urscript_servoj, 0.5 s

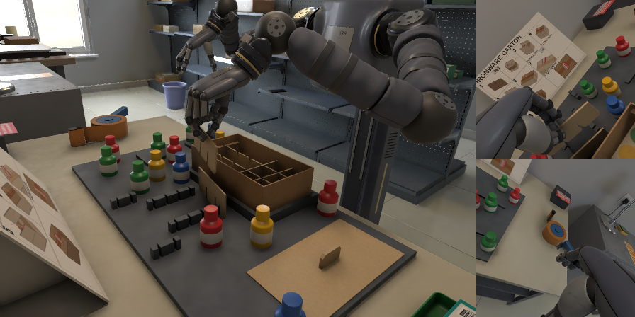R joints 55 58 -38 130 57 -98 54, 472 -246 191, 0 0 -100, 100 0 0, 96, tips 15 -12 123, 21 106 124, 4 106 125, -13 107 122, -28 104 102. L joints 56 47 -39 101 49 -78 28, 627 266 165, 11 -1 -99, -98 13 -11, 0, tips 15 -38 124, 23 -54 125, 6 -52 126, -10 -41 62, -21 -40 57. Torso joints 632. Base. Camera 824 847 386, -38 -83 -41, -91 41 3
servoj([0.9681, 1.0173, -0.6561, 2.2772, 1.0000, -1.7114, 0.9344]) # right
rq_move(0) # right
set_thumb([0.015, -0.012, 0.123]) # right
set_index([0.021, 0.106, 0.124]) # right
set_middle([0.004, 0.106, 0.125]) # right
set_ring([-0.013, 0.107, 0.122]) # right
set_little([-0.028, 0.104, 0.102]) # right
servoj([0.9774, 0.8184, -0.6843, 1.7581, 0.8467, -1.3691, 0.4886]) # left
rq_move(255) # left
set_thumb([0.015, -0.038, 0.124]) # left
set_index([0.023, -0.054, 0.125]) # left
set_middle([0.006, -0.052, 0.126]) # left
set_ring([-0.010, -0.041, 0.062]) # left
set_little([-0.021, -0.040, 0.057]) # left
set_torso([0.632])
set_base([0.000, 0.000, 0.0000])

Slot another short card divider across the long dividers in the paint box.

servoj([0.9193, 0.9064, -0.6259, 1.8172, 1.1551, -1.2796, 0.1347]) # left
set_thumb([0.015, -0.041, 0.123]) # left
set_index([0.023, -0.053, 0.124]) # left
set_middle([0.006, -0.050, 0.125]) # left
set_ring([-0.010, -0.041, 0.063]) # left
set_base([0.000, 0.000, 0.0001])
